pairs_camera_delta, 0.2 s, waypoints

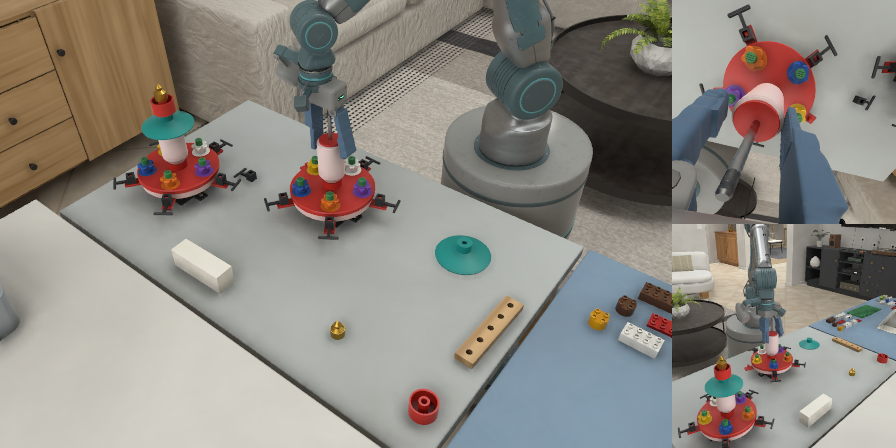R -34 -169 1275, 3 74 67, -78 -40 48, 65. Base. Camera 1640, -3 -74 -67

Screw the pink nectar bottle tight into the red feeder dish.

position x=-5 y=+18 z=-20 rotation rx=-1.2 ry=-40.7 rz=-36.7 grip=-1 | base forward=+0 left=+0 turn_left=+0.0
